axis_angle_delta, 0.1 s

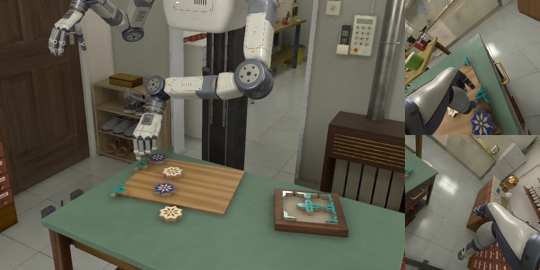R 318 -396 328, 0 0 -100, 100 0 0, 96, tips 15 -12 123, 21 106 124, 4 106 125, -13 107 122, -28 104 102. L 415 4 53, 0 0 -100, -97 -26 0, 16, tips 15 -25 124, 15 -69 126, 7 -43 74, -10 -40 66, -21 -39 59. Base. Camera 1331 804 631, -78 -49 -39, -54 84 1

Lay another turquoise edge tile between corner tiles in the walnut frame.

right position: 0.0 0.0 0.0
left position: 0.1 0.0 -1.1; thumb: 0.0 0.0 0.0; index: 0.0 0.0 0.0; middle: 0.0 0.0 0.0; ring: 0.0 0.0 0.0; little: 0.0 0.0 0.0
